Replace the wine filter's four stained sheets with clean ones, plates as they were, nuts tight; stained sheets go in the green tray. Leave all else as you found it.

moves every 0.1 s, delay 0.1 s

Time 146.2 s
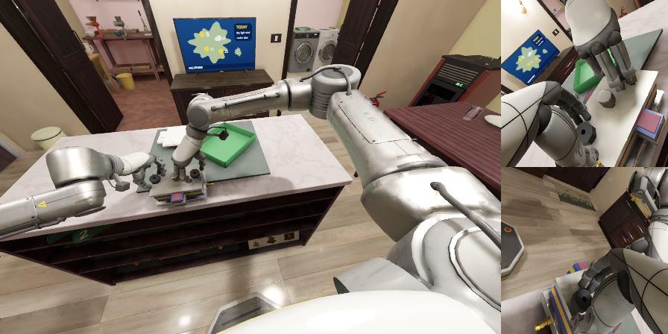C546 R451613353499599516425510435043t514521634i526580635m506580636r489544570e553541354 L417614345496599514459511409044t514480634i526420635m507419635r489457570e351558249 E481546

R502499498498540508500e524515500 L499498500499540505500
R502499497499539507500 L499497501499539505500e510473523
R501500498499540507500 L501498501499539506500
R500500499500542508500 L503498499498542506500
R500498500500547508500 L503497499497547507500
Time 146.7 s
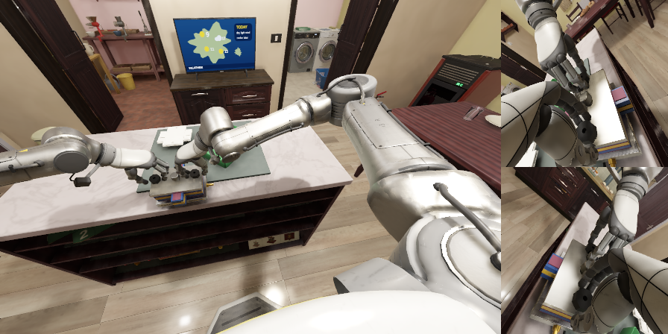C546 R451613352499599514400498504043t514521634i526580635m506580635r490543571e564549354 L416613346496599516408503461043t514479634i526420635m507419635r489456571e353541256 E481546

R500499499499551508500e479539498 L503498498497551507500
R501499499499552508500 L502498499497552507500
R501499499500552508500 L502498499497552508500
R501500499500552507500e451527493 L502498499498552508500e531504543
R500499498500544506500t501503500i500497500m500497500 L502498499498544507500t500497500i500503500m500502500
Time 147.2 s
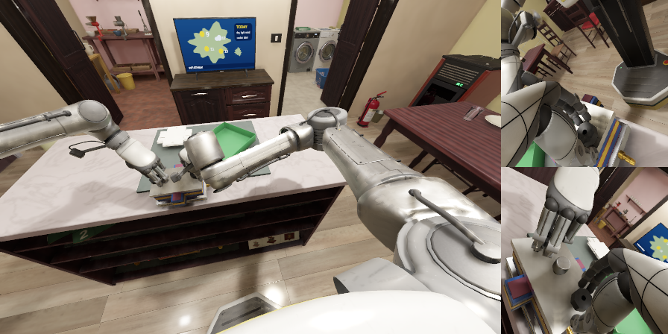C546 R451613352497599513442488580043t514521634i526580635m506580635r490543571e553569352 L417613346498599516413490548043t514479634i526420635m507420635r489456571e363547275 E481546

R501498498501527503500t501507500i500493500m500493500 L502498499498527505500t501494500i500507500m500506500
R501498498501511501500t502509500i500490500m500490500 L501499498499511503500t501491500i500510500m500509500
R501499499501502499500t501509500i500495500m500495500 L501499499500501501500t501491501i500506500m500510501
R501500499501497499500t501503500i500500499m500499500 L502499499500497500500t500502500i500505500m500504500
R501500499501495499500t501512497i499492498m500492497r500500499 L502499499500495500500t501494498i499504499m500502499
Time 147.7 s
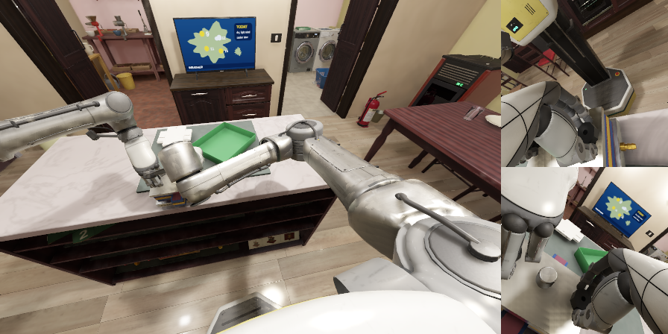C546 R451613352497599514481485597028t515528634i526573636m506573636r490543571e540575350 L417613346498599515441486579029t515473635i526428636m507428635r489456571e370547283 E481546

R501500499500486498500t503528490i498483495m500484493r500500497e514491504 L501499499500486499500t502476493i498512497m499509496r500500498
R501499500501469496500t505541481i497475492m499477489 L501499499501469496500t504462486i497517494m499515493r500500497
R501499499501454494500t505541481r500500497e544476508 L501499499501454493500t504466488m499514494r500500497e476499471
R501499499501448493500t505541481m500480491r500500497 L501499498502448492500t503469489i498515495m500512495r500500497
R501499499501447493500t504538483i496479493m501481492r500500497 L501499498502448492500t503467488i498516495m500513495r500500497
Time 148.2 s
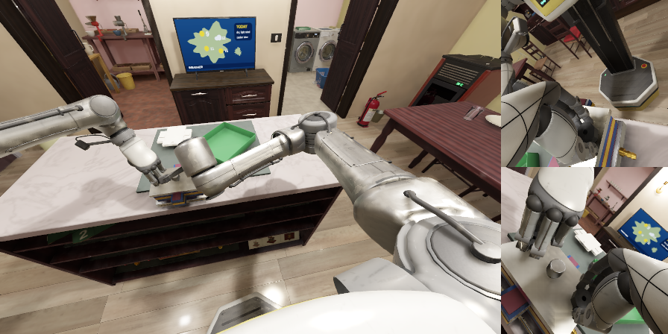C546 R451613352498599515442487581024t515531634i526571635m505570635r490543568e551568352 L417613346496599515413490548026t515472634i526430635m506430634r489456568e364546276 E481546

R501499499501447493500t503534486i496480494m501482493r500500497e530465502 L501499498502448491500t503466487i497517494m500514494r500500497e479492461
R501499498501449493500t503530489i497482495m500484494r500501497 L500499498502450492500t503468488i497516494m499513494r500500497
R501500498501455494500t502527490i498484495m500486494r500501497 L500500498503455493500t503471490i497514495m499512495r500499497
R501500498500459495500t501522493i498486496m500488495r500501497e492451500 L501499498503459494500t502474492i498514496m499511496r500499497
R502500499500461494500t501519494i497488497m500489496 L502500498502462494500t502474492e492517481
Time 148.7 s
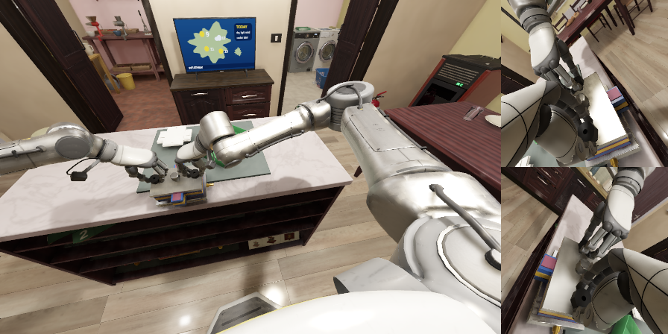C546 R451613352498599515400497503024t515530634i527572636m506571635r490544563e564549354 L416613346496599514408502460026t515471634i526430635m507429634r489456563e353542257 E481546

R502500500501462494500t501519494r499501499e485469498 L503500498502462493500t502474492r500499498e492544481
R501500499501461494500t501520494i497487496r499502499e477506502 L502500498502460494500t502475492i497513496
R501500499501456493500t501522493i498486496m500488496e473527504 L502500498502455494500t502476493m500511496r499499499e500551494
R502500499501450492500t502526491i498485495m500487495 L503500499502450493500t501478493r499499499
R502499498501448491500t502527490i498484495m500486494 L502500499503448492500t501477493i498513496m500511496
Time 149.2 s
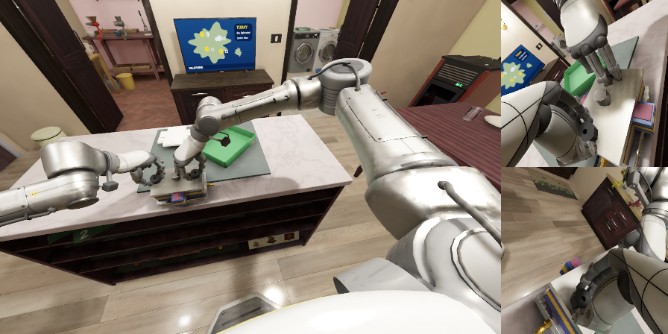C546 R451613353497599516424508435025t515530634i526572636m506571635r489546560e554541354 L417613346497599514459511410026t515471634i526429636m506429635r489454561e351558249 E481546

R502499498501447491500t502528490i497483495 L502500499502447493500t501478493
R502500498501447491500t502529490m500485494e444506492 L502499499502447493500t501476493e524533540
R502499498501451491500t502529489 L503499499501450494500t501475492i498514495e526519545
R502499499501469494500t502529490i497484495m500486495 L502499499501468497500t501475491m500512495
R502499499501487497500t502527491i497485496m499487495 Lt501475491
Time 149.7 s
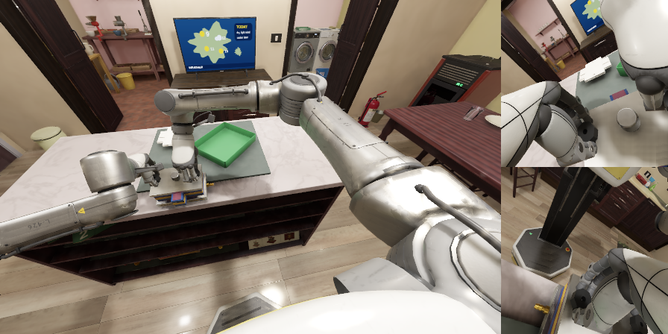C546 R451613352496599514508514401025t515529634i526571635m507570635r489547560e530546351 L417613346499599515550514414026t515471634i526430636m507429635r488454560e360576262 E481546

Rt502526491i497486495m499488495 Lt502473491i497515495
Rt502524492i498486496 Lt501479494i498512497m499510497
Rt502523493i498487496m500489496 L502499499t501476493i498513496m499511496
Rt501523493 Lt501478493m500510496
R503500499t501523493m500490496 Lt501479494i498512496m500510496
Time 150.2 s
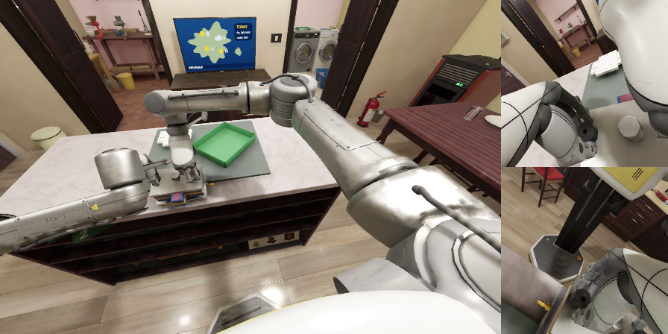C546 R451613352497599515519515403025t515529634i526571635m506570635r489547560e527546351 L417613346497599515559514420026t515471634i527430635m507429635r488454560e362577266 E481546

Rt501523493 L503499499t501478493i497513496
Rt501523493 Lt501479494i497512496
Rt502525492m501489496 Lt501477493i498513496m499511496
Rt502526492i498486496 Lt501473491i498516495m499513495
Rt502526491m500489495 Lt502469489i497518494m500515494
Rt501514497i499493498m500494498 L502499499500499500500t501484496i498509498m500508498
R503499499500499500500t500499500i499500500m499500500 L502499499500498500500t500501500i499500500m500500501
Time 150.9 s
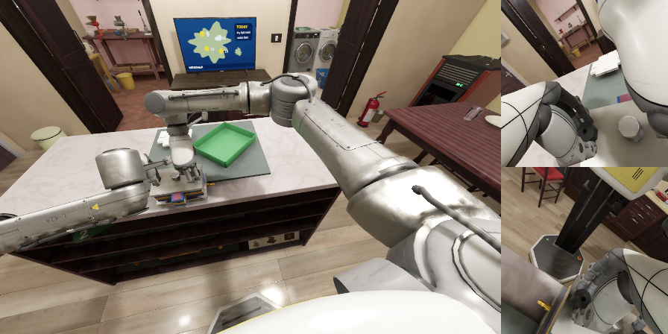C546 R451613352497599515519515403025t515529634i526571635m507570635r489547560e527546351 L417613346497599515559514420026t515471634i526430635m506429635r488454560e362577266 E481546

Ri500501500 Li500499500m500499500
R502499499500502500500i500501500m500501500 L502499499499502500500t500501500
R502499499500505500500t500501500i500501500 L502499499499505501500i500500499m500500499
R502499499500506501500t500500499i500501500m501502500 L502499499500506501500t500501500i500499500m500499500
R502499499500516503500t499496500i500505500m500506500 L502499499500516502500t499505500i500495500m500495500r500500501
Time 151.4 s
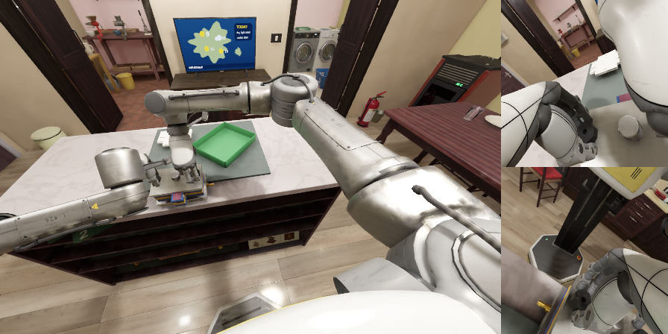C546 R451613352497599515517515403029t515526634i526573636m506571636r489547560e528546351 L417613346497599514557514419030t515473634i526427636m507427635r488454560e362577266 E481546

R502499500499534505500t499493500i500507500m500511500r500498505e531501507 L502499499499534505500t499507500i500491500m500492500r500502505e480481471
R503499500498547507500m500507500r501497507 L501498499499547507500t499505500i500494500m500493500r501503507
R502499500498552508500t500498500r501497507e550496506 L501498499499552507500t500502500m500497500r501502507
R502499499499552509500i499501500r500499506 L500498499499552507500r500501506e484462473
R501498500499552509500t500501500r500500504 L500498499499552507500m500501500r500500504
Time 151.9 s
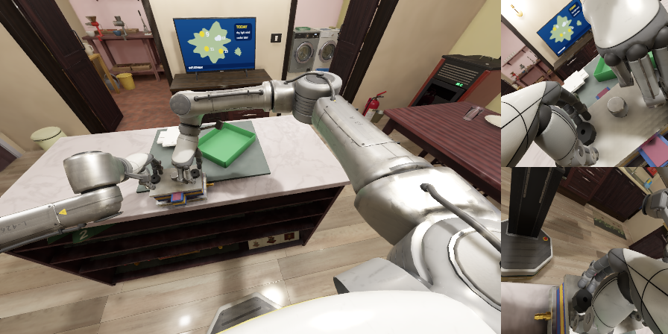C546 R451613352499599515457513411044t514520634i526580636m506581636r489543567e544545354 L418613346496599514499514401045t514479634i526419636m506418635r489456567e353567253 E481546

R501498500499550509500t500501500 L500497499499549506500
R502500499498545509500e529497499 L500498500499545505500r500500501
R502499497499540508500e526517500 L499497501499541505500
R501499497499539508500 L499497502499539505500
R501500498499540508500 L501498501499539505500
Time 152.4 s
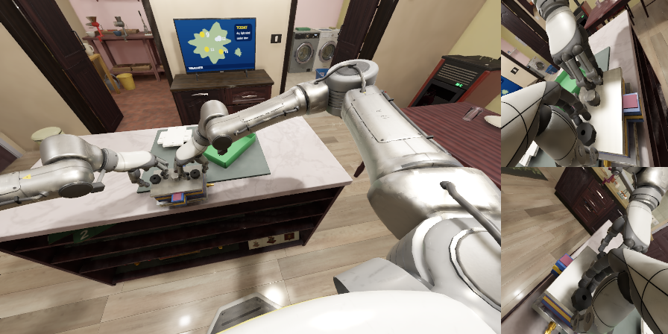C546 R451614353499599515403503474043t514521634i525580636m506581636r489543571e561542354 L417614346496599515423507436044t514479634i526419636m506419635r489457571e352545252 E481546

R500498499499542508500 L502497499498541506500
R500499499499546508500 L502498498498546507500
R500499499499550508500e480539498 L502498499498551507500
R500499499500552508500 L502498499497553507500
R500498499500553508500 L502498499497552508500
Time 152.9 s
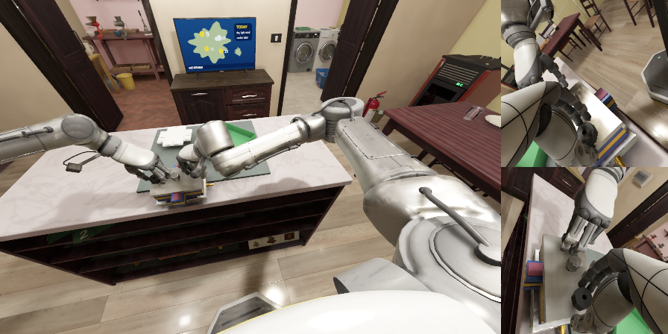C546 R451613352498599513415491551043t514521634i525580636m506581636r489543571e561562353 L417613346497599516401495510044t514479634i526419636m506420635r489457571e358545266 E481546

R500499498500553508500e452526494 L502498499497552509500e531503544
R500498498500546506500t500503500i500497500m501497500 L502498499498546508500t500497500i499504500m500502500
R501498498500528504500t501506500i500493500m501493500e470508495 L502498499498529505500t501494500i499507500m500506500
R501499498501512501500t501509500i500490500m500490500e487495500 L501499499499512503500t501491500i500510500m500509500
R501499499501502500500t501509500i500494500m500494500e496489502 L501498499500502501500t502491500i500506500
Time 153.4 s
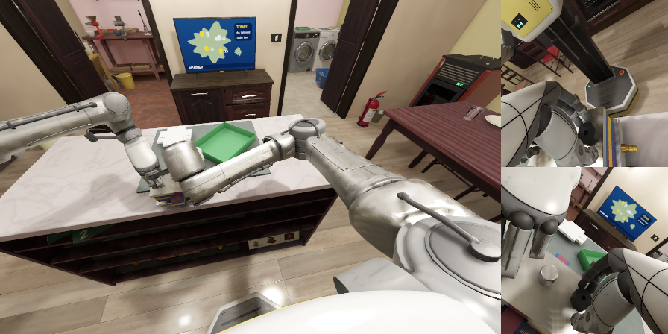C546 R451613352496599514479486597037t514524634i525577636m507578636r489543571e542574350 L417613345498599515439487578038t514477634i525423636m506422635r489457571e369547283 E481546

R501498499500498499500t501503500i500499499m500494499e501488503 L502498499500497500500t500502500i500505500m500505500
R501499499500496499500t501511497i499492498m500493497 L502499498500495500500t500496499i500504499m500501499
R501499499501488498500t502527491i498483495m499486494r500500497 L501499498500488499500t502477493i498512496m500509496r500500498
R501499499501470496500t505540482i497476492m499480491 L501499499501471496500t504465488i498515495m500513494r500500497e487498484
R501499498501455494500t504539483r500500497e544486505 L501499499501455493500t504465487i498516494m499514494r500500497
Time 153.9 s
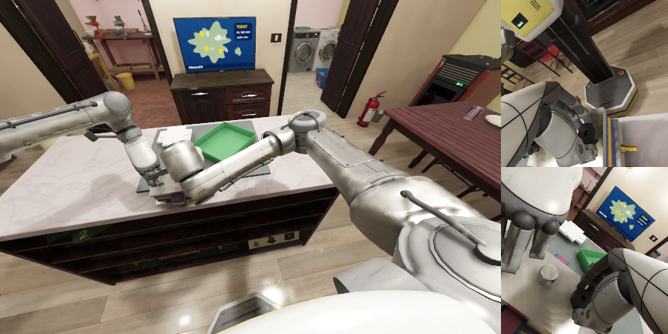C546 R451613352498599515473485595026t515530634i525573636m507571635r489543570e543569352 L417613345497599515434487574028t515474634i526430635m507430634r489457571e369547282 E481546

R501498498501448493500t504538483r500500497 L501498498502448492500t504462485i497518494m499515494r500500497
R501499498501447493500t504536485i497478493m499482493r500500497 L501498498502448492500t505459483i496519493m499517493r500500497
R501499498501447493500t503533487i498479493m499484493r500500497 L501499498502448492500t505459483r500500497
R501499497501449493500t503529489i498482495m499485494r500501497e518459501 L501499498502449492500t504463485i497518494m500515494r500499497e483489464
R501499497500454494500t502525491i498483495m499487495r500501497 L501499498503454493500t503466487i498516494m500513494r500499497
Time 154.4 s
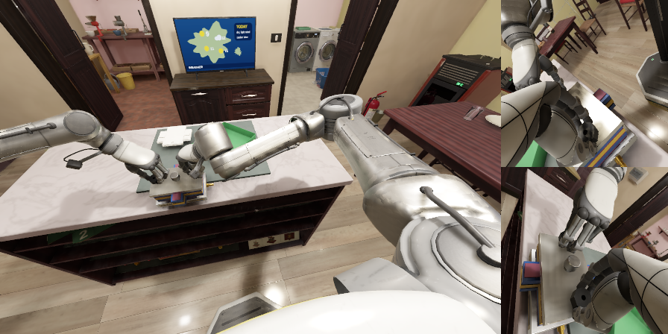C546 R451613352498599515408493538024t515531634i526573636m507570635r489544565e562557353 L417613346496599514400497495026t515472634i525430635m506430634r489457565e356545263 E481546

R502499497500458494500t501523493i497485496m500488496r500501497 L501499498503459494500t503469489i498515495m500512495r500499497
R502499498500461494500t501521493i498485496m500489496r500501498 L501499498502462494500t502471490i498514495e492512481
R502499498500462494500t501520494m500489496r500501499e478469498 L502499497502462493500t502472491m500512496r500499498
R502499498501461494500t501520494m500490496r500502499e479507502 L502500497502461494500t502473491i498514496m500511496
R502499498501456493500t501521493m500489495e477532504 L503500498502456494500t502474491m500512495r500498499
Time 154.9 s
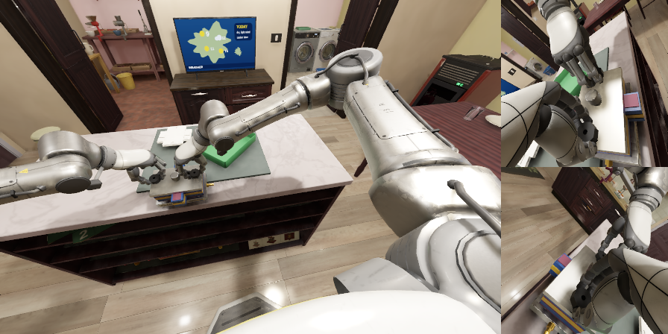C546 R451613353498599515407503463025t515530634i526573636m506571636r489545561e559534353 L417613346497599514432508428026t515472634i525430635m506429635r489455561e351546250 E481546

R503499498500451492500t501523493m500489496 L504500498502451493500t502475492
R503499497500448492500t501523493 L503499498502447492500t502475492
R503499497501447492500t501524492i498484495e447511496 L503499498502447493500t501475492
R503499498502447492500t501525492 L504499499502447493500t501475491
R503499498502450492500t501524492i498486496 L504499499502449494500t502474491
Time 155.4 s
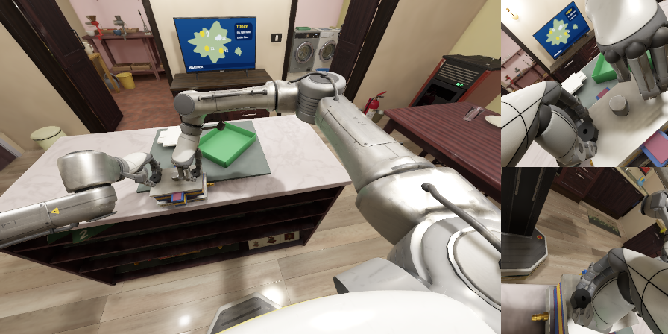C546 R451613352496599514470512405025t515529634i526572636m506570635r489547560e542546353 L417613345498599514513514402026t515471634i526429636m507429634r489453560e354566254 E481546

R503499498502467494500t501524492e464499491 L504499498501466497500t502473491i498515495m499513495
Rt501524492m500491496 Lt502471490i498516495m499514495
Rt501524492i498488496 L503499499t502471490
R503499500501500499500t501524493 Lt502471490
R503499500t502526492 L503499499499500500500t502472490
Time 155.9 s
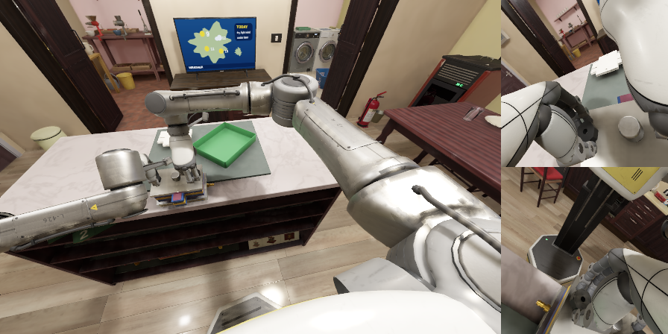C546 R451613352496599514519514403025t515528634i526570635m507569635r489547560e528546351 L417613345497599515559514420026t515471634i526429636m506429635r489453560e362575266 E481546

Rt502528491i498488497 Lt502472490
Rt502528491 Lt502472491
Rt501522493i498490497m500493497 Lt501478493i498513496m500511496
R503499500501500500500t500508498i499496499m500497499 L503499499500499500500t500491498i499505499m500504499
R503499500501499500500t500499500i500500499m500499500 Lt500501500i500499500m499500500
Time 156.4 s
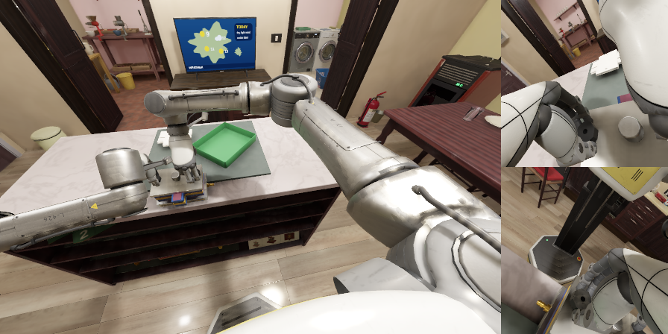C546 R451613352497599514519514403025t515528634i526571636m507569635r489547560e527546351 L417613345498599515559513420026t515471634i526429636m506429635r489453560e362575266 E481546

R503499500501501500500m500501500 L503499499500501501500m500499500
R503500500501504500500t500499500i500501500 L503499499500503501500
R502500500501506500500i500501500m500501500 L502499499500505501500t500501500i500500499m501500500
R502499500501509501500t500499500i500503500m500503500 L502499499499509501500t500502500i500498500m500498500e494494493
R502499501500524503500t499496500i500506500m500509500r500499503 L501499499499523503500t499505500i500493500m500494500r500501503
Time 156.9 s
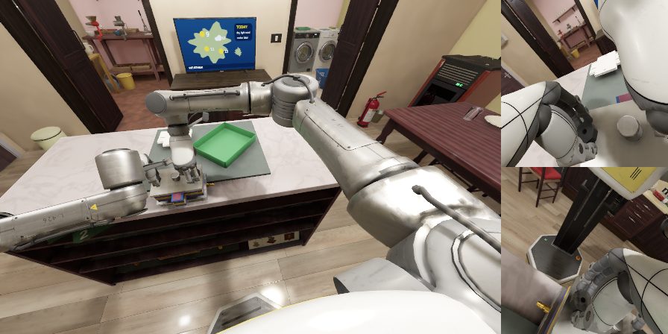C546 R451613352497599514517514402030t514525634i526572635m507570635r489547560e528546351 L417613345497599515557514419030t515473634i526427636m506426635r489453560e361575266 E481546

R503499501500541506500t499494499i500508500m500511500r500499505e537500508 L501499499499540506500t499506500i499492500m500492500r500501505e479475468
R502499500499550508500t499497500m500507500r500499506 L501499499499549508500i499495500r500501506
R502499500499552508500m500502500r500499506e550494505 L501498499499552507500t500502500m500499500r500501506
R501500501499552509500t500501500r500498505 L500498499499552507500r500501505
R501499501499553509500r500498504e539483500 L499498499499552506500r500502504
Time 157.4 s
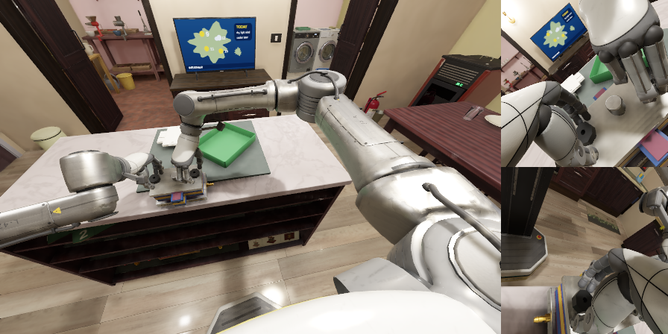C546 R451613352498599515450512414044t514520634i526580635m507581635r489545567e546544354 L418613345496599514491513401044t514479634i526419636m507418635r489455567e352563252 E481546

R502499500499548509500 L500498500499547506500
R502498498499542508500e525498499 L500497501499542505500e505452512
R501499497499538508500 L500498500499539505500
R501500497499538508500 L499497501499538505500
R501499497499538507500 L501497500499538505500e510499525
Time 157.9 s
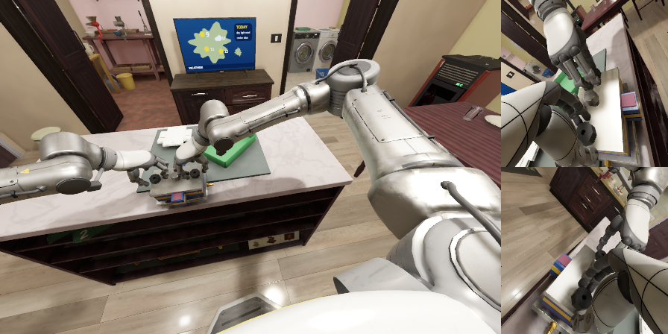C546 R451613353499599515402502479043t514521634i526581635m507581635r489543571e562541354 L417613346496599515420506440044t514479634i526419636m506419635r489457571e352541253 E481546

R500499498499541508500 L503497499498541506500
R499499498500547508500 L502499499498547507500
R499499498500551509500 L502498499498551507500
R500498498500552509500 L502499499497552508500e525509544
R500498498500552508500 L502499499497552509500
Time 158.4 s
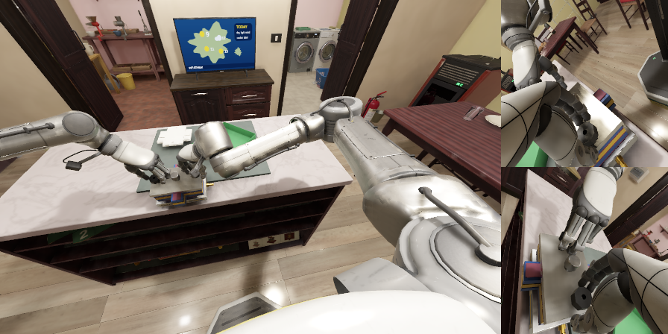C546 R451613352498599514417491555043t514521634i526581635m507581635r489543571e560563353 L417613346497599516401495514044t514479634i526419636m506420635r489457571e358544267 E481546

R500498498500552508500e452524494 L502498499497552509500
R499498497500542507500t500503500i500497500m500497500 L502498499498543507500t500497500i500504500m500503500
R499498497501525504500t501506500i500493500m500494500e473505496 L502498499498526504500t501494501i500508500m500507500
R500498498501510501500t501509500i500491500m500491500e488493500 Lt501491501i500510500m500509500
R500498499501501500500t500504500i500496500m500497500e498487503 L501499499500500501500t501491500i500506500m500505500
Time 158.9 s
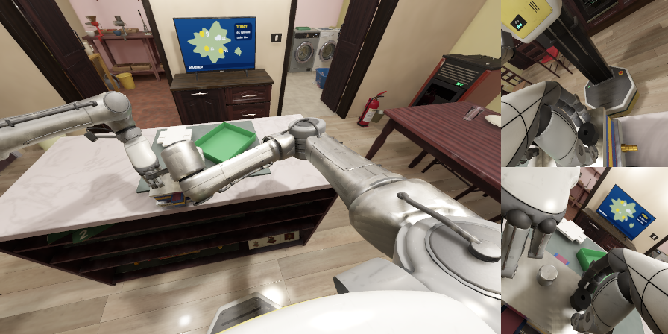C546 R451613352497599514480486597037t514524634i526577635m507577635r489543571e541573350 L417613345498599515440487579037t514476634i526423636m506423635r489457571e370545283 E481546

R501498499501497500500t500509498i499496499m500497499r500500499e503488503 L501500499500497501500t500500499i500505500m500505500
R501499499500495500500t502523493i498490497m499491496r500500497 L501500499500496500500t501491498i499505499m500503499
R501499499500484498500t504535486i497482494m499484493 L501499499500485498500t503474492i498512496m500510496r500499497
R501500499501466495500t503535485i497481494m499484493r500500497 L501499499501466495500t505460484i497519493m499515493r500500497e484499480
R501498499502453493500t504538483i497477492m500481492r500500497e544485505 L501499498502452493500t505460483i497519493m499515493r500500497
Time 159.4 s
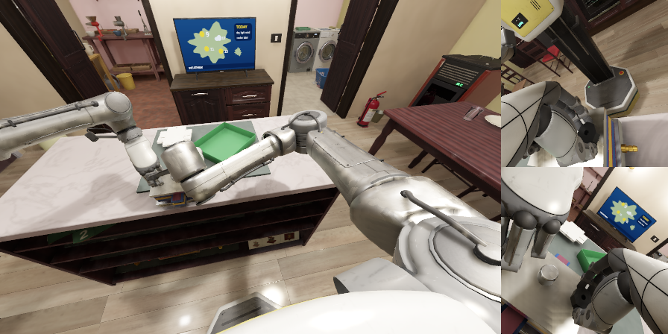C546 R451613352497599514471486595026t515531633i526574635m506572634r489543568e543569352 L417613346497599515433487573026t515472634i525430636m507431634r489456570e369546282 E481546

R501498499501448493500t504540482i497477492m500481492r500500497 L501499497502447492500t504462485i497518494m499514494r500500497
R501499499501447493500t504539482r500500497 L500499498502446491500t504465486i496516494m500513494r500500497
R501499497501446493500t504538482r500501497e529465501 L499500500502444491500t503471489i494517494m500510496r500500497e479490460
R500499497500450494500t503538483r500501497 L500500502503446492500t502476492i492514495m500508497r500499497
R500500496499456495500t503537483m500481492 L501499503503452492500t502481494i492512496m500509497r500499497
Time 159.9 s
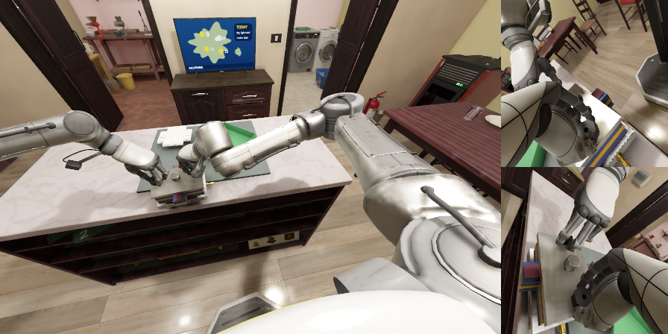C546 R451613353499599516406493535024t516532633i526574635m506572634r489544564e563556354 L417613345496599513400497495023t516468633i532430635m507429634r489456565e357542264 E481546

R501500496499460495500t503536484i497478493r500501498 L501499505504456493500t502483495i492510497m499512496r500499497
R501499497500461495500t503536484i497479493m501483493 L502500502503458493500t502482495m499509497r500499498e490516478
R500499497500462495500t502535485r500502499e477471498 L503499500503458493500t503480494i493512496m500505498e489544480
R500499496500461494500t502534486m500484494e479509502 L502499502503456493500t503478494i493510497m500504499r500498499
R501500496500455493500t502534486i497480494e475532504 L501498504503451493500t503478494m500506498
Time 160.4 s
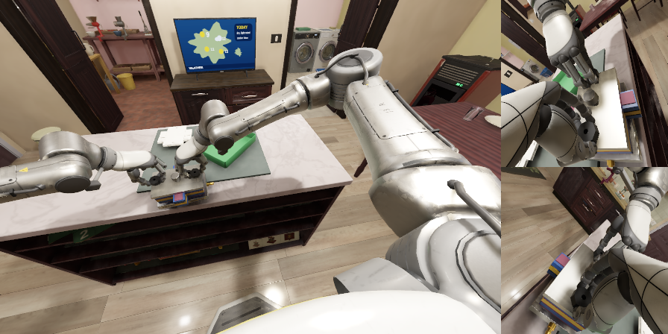C546 R451613354498599516407504463025t515531633i526573635m506571634r489546561e558534354 L418613345496599513429507430024t515471634i530432635m506431634r489455561e351545252 E481546

R503500496500449492500t502534486i498482494m500485494 L501498505504445492500t504476493m500509497
R502499496500447492500t502533487m501486495 L503499502504443492500m500506498
R502499496501447492500t501532487m501487495 L503499501504443492500t503474492i496508497
R503500496501447491500t501532487i497484495e444506492 L501498503503443492500t502476493i496506498m500506498
R502499496501451491500t501532488m500488495e446501489 L503498502503447493500t502476493m500503499e526525545
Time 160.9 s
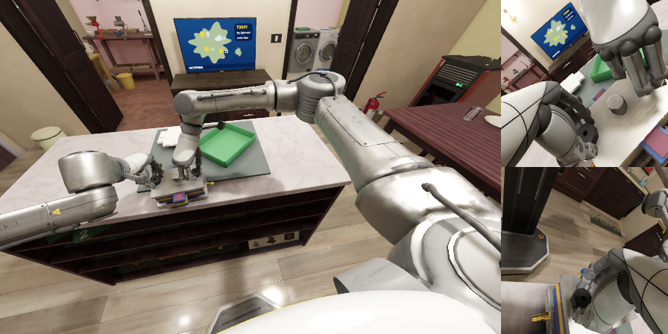C546 R451613353496599515471514405025t515530633i527572635m506570634r489547560e541546354 L417613345497599514512514402025t514474635i527433635m507434633r489453560e354568254 E481546

R502499497500468494500t501532488i497485495e464500491 L506498502502465496500t502476493
R503499497500487497500t501532488 L508497504t502476493
Rt501531488m500490496 Lt502478494
Rt501531488 Lt502478494
Rt501531488 Lt502478494
